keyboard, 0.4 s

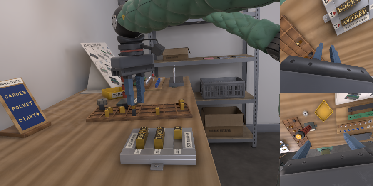R -51 -95 1102, 0 100 0, 10 0 100, 110. L -22 148 638, 0 100 0, -77 0 -64, 24. Camera 234, -1 20 98, 100 7 0

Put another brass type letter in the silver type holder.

R> d1 w2 L> a63 f2 w81 q34
